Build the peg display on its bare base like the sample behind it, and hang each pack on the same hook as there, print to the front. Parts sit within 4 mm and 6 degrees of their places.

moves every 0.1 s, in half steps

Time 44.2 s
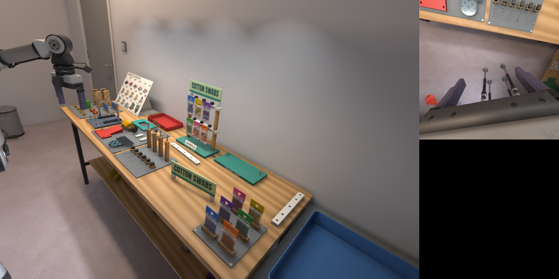C527 R371585452500600500593500462110e288560435

hold
R500496500
R500486500e500486500
R500472500e500470500
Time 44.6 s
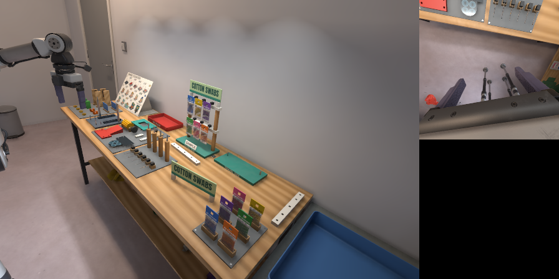C527 R371583452500600500593500462110e288559435

R500458500e500458500
R500448500e502454499
R500446500e503454500
R500452500e500456500
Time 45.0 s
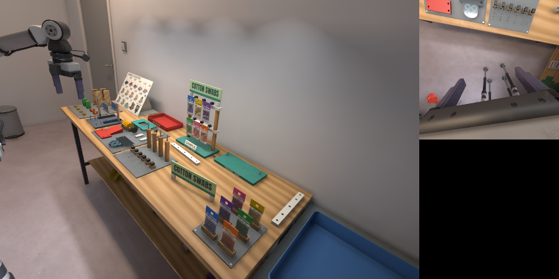C527 R371573452500600500593500462110e288550435

R500458500e500458500
R500460500e500458500
R500458500e500458500
R500458500e500458500
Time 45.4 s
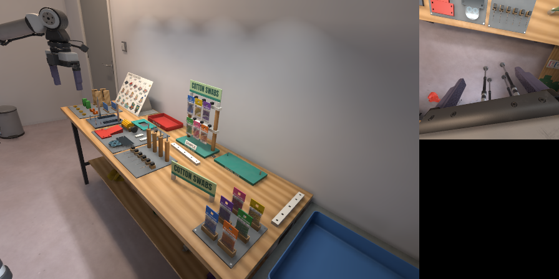C527 R371564452500600500593500462110e288541435

R500460500e500458500
R500458500e500458500
R500460500e500458500
R500460500e500458500
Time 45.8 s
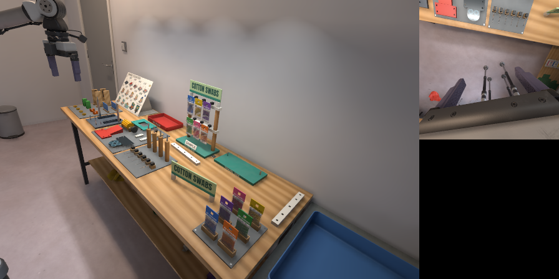C527 R371556452500600500593500462110e288532435

R500464500e498460501
R500472500e496464501
R500486500
hold
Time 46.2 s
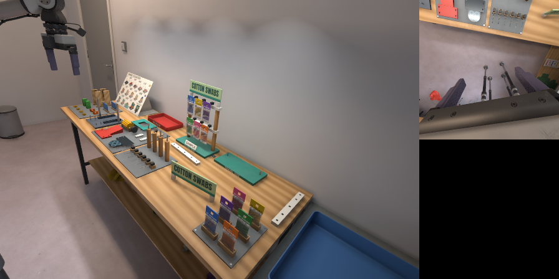C527 R371551452500600500593500462110e288525435

hold
hold
hold
hold
B502496499
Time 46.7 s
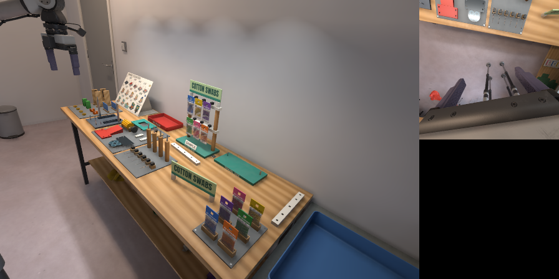C527 R371551452500600500593500462110e288526435

B505491499
B509486498
B512481497
B515476495
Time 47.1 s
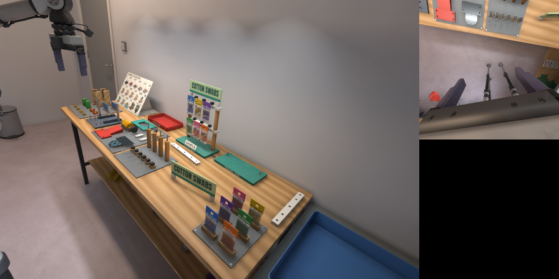C527 R379551453500600500592500462110e294526436

B517471495
B519467494
B521464494
B523461493
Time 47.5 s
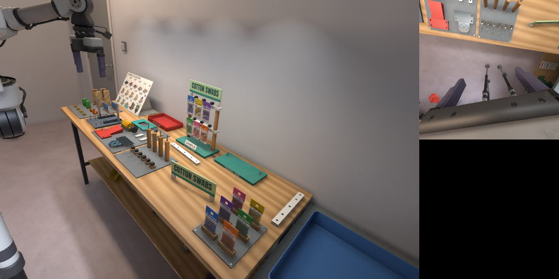C527 R397551454500600500592500460110e311526439

B525458493
B526456493
B527455492
B527454492
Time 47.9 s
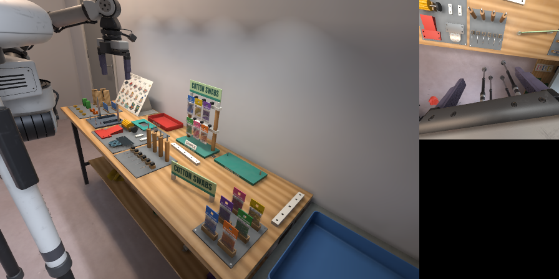C527 R421551456500600500591500458110e333526442

B527454492
B527455492
B526456492
B525458493
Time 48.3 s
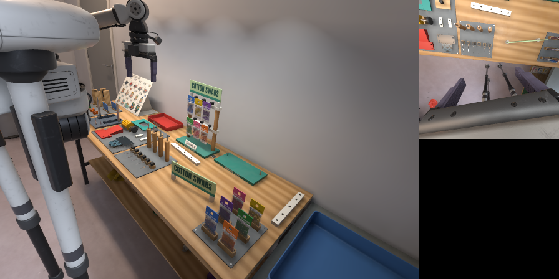C527 R445551457500600500590500456110e358526445

B524460494
B522463494
B520467494
B517471494
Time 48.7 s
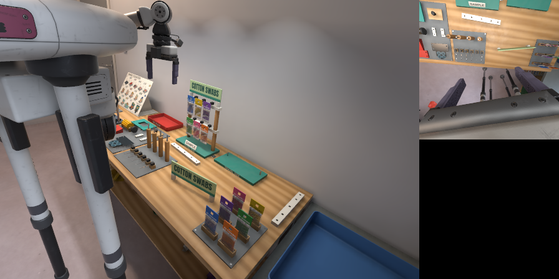C527 R462551457500600500589500455110e377526447

B515475495
B512479497
B509485498
B506490498
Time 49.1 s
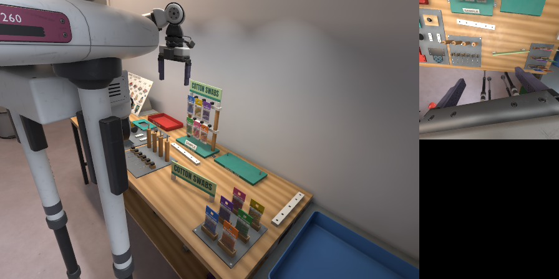C527 R474551457500600500589500454110e389526448

hold
hold
hold
hold
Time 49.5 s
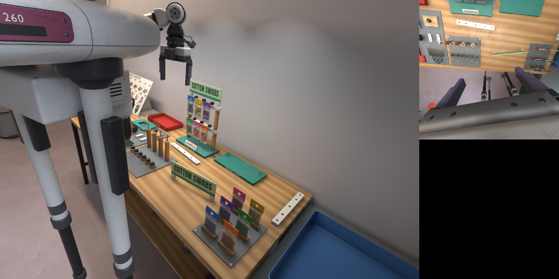C527 R475551457500600500589500454110e390526448

hold
R496524508500502500460
R490550517500506500460
R484580529500510500460
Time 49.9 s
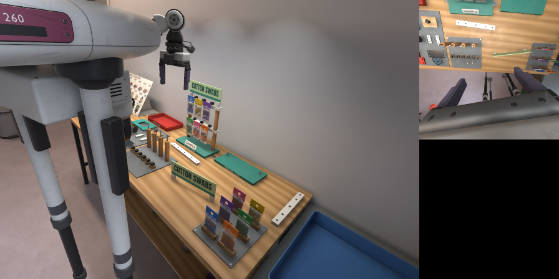C527 R474556458500600500588500452106e389529449

R481598536500512500460e471560514
R478608538500514500460e468564511
R478608538500514500469
R478608538500514500500
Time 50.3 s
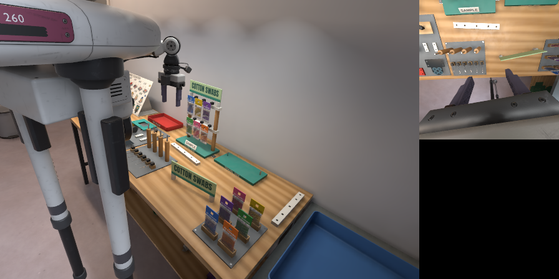C527 R469579467500600500582500443067e383542452

R479608540500516500500
R479608540500516500500
R479606540500514500500e477564499
R480604537502512499500e478556494
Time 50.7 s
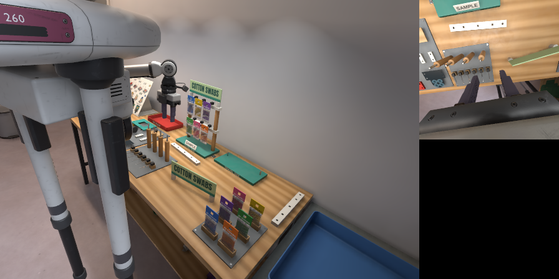C527 R465602475500600499576500435046e379557454

R480596534502512499500e482550493
R484578526500510500500e486542495
R488554521500506500500e493532498
R495528511
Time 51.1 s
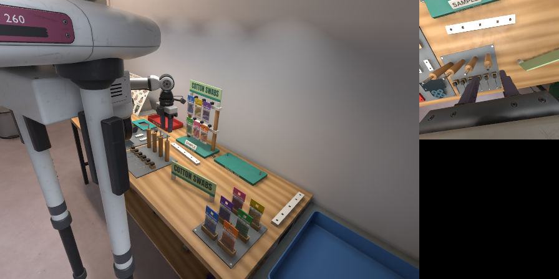C527 R462615480500600499572500430046e376566453

R498510504
hold
hold
hold
R504518502
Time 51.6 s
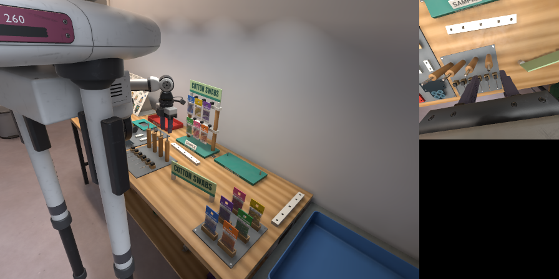C527 R462617481500600500572500430046e376567452

R505538504501502502500
R506558505
R504566502
R503572500
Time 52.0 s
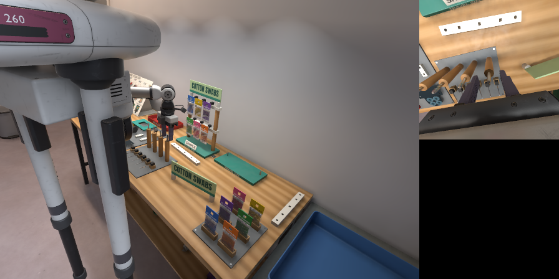C527 R463629482499600500571501430046e377571454

R502570499502500499500
R500558500
R500542500
R500524500
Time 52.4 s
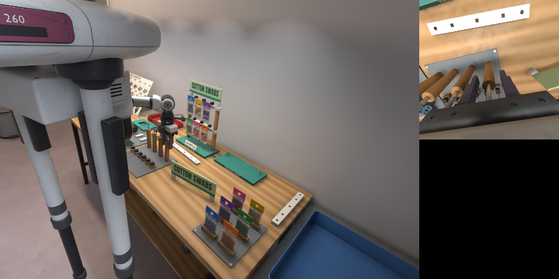C527 R463640482500600501571501430046e376577453

hold
hold
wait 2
R500500500500500500460
R500500500500500500460
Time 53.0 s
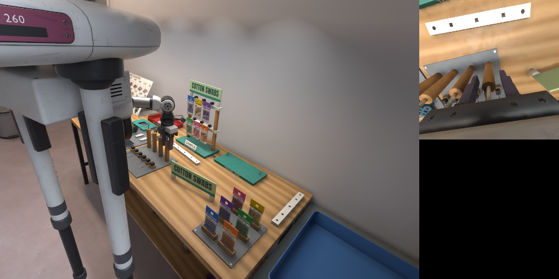C527 R463640482500600501571501430046e376578453

R500500500500500500460
R500500500500500500460
R500500500500500500471
hold
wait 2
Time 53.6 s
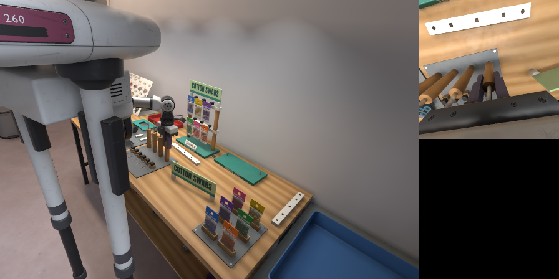C527 R463640482500600501571501430023e376578453

R500476500
R507456500
R544458495e534488530
R586476492
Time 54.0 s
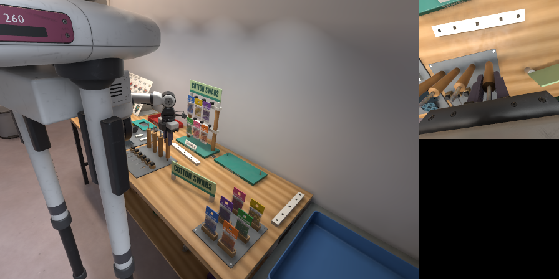C527 R466634481500600501571501430023e379575455

R612490490
R616494490
R618494488
R618494488499502498500
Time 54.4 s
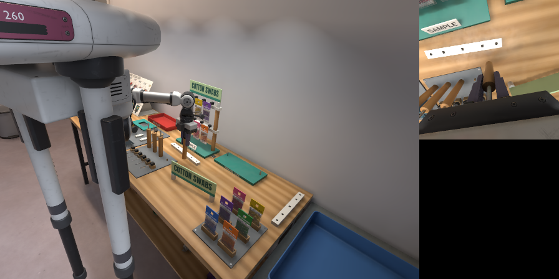C527 R486632479499600501571501430023e399574469

R618496488
R617494487
R617492487500500500500e613502526
R617492487
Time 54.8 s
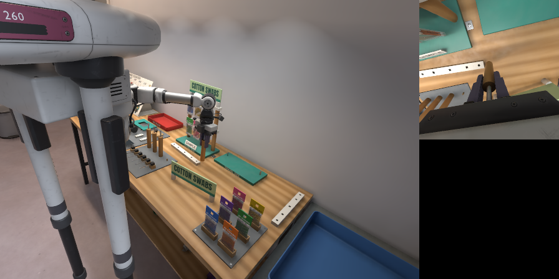C527 R513631477500600500571500429023e422574476

R617492487
R617490487
R615490485
R614488484
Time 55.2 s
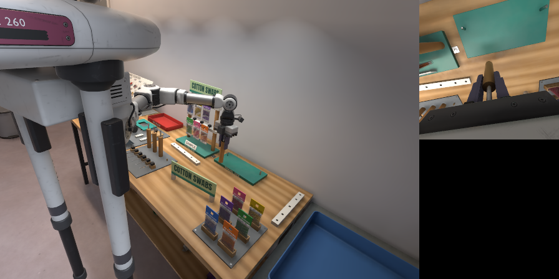C527 R537629474500600500571500429023e447573477

R614486484
R613484482500502500500
R614488479
R614494476
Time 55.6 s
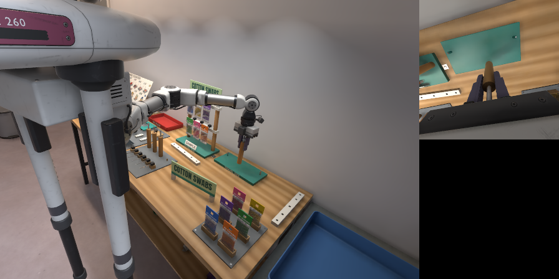C527 R561626470500600499570500429023e470571471

R610502477
R604508479
R584512486
R560510491
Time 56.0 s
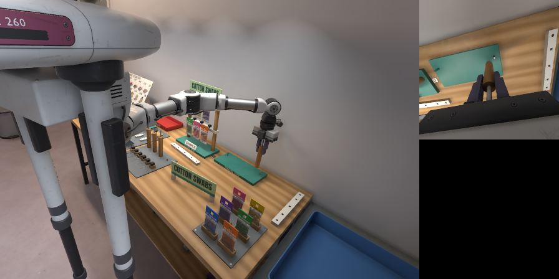C527 R582626465500600499570500429023e491571460

R530506498
hold
hold
hold
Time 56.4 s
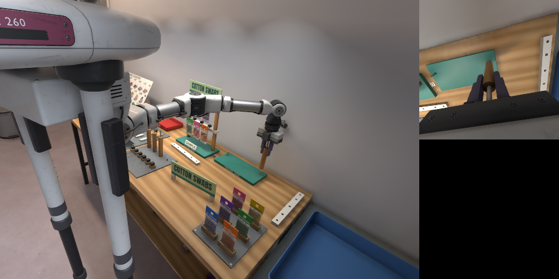C527 R586627464501600500570500429023e495571457

R500500500
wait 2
R505510496501500502500
R508518494502500503500
R507516492
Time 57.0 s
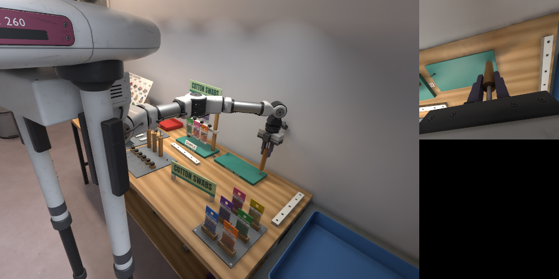C527 R587629464499600501570501429023e497572456

hold
hold
hold
hold
R500504500
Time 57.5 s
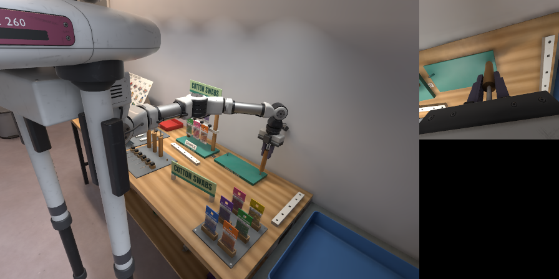C527 R587630463499600501570501429023e497572455

R500508500
R500512500
R500514500
R500518500
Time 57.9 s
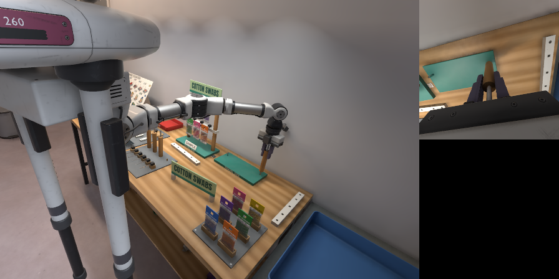C527 R587630463499600501570501429023e497573455

R501524502
R501502502
hold
hold
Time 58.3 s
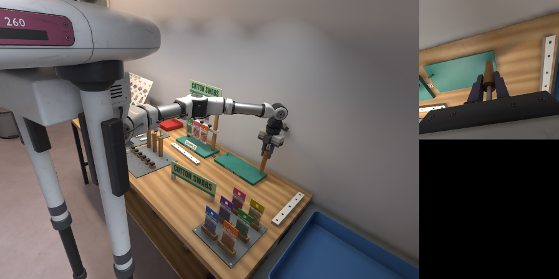C527 R587630464499600501570501429023e497573455

hold
hold
hold
R498496501499500498500
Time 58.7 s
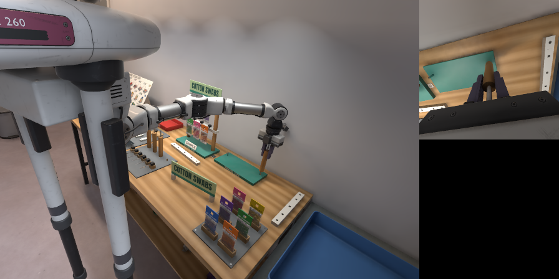C527 R587630464499600501570501429023e497573455

R498492501
R498490501
hold
hold
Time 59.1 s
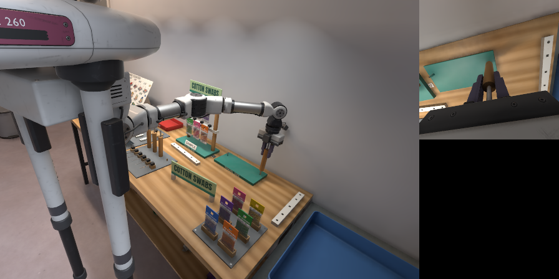C527 R587629464500600501570500429023e496572456

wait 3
R499500498
R499504498
R500508500
R500512500
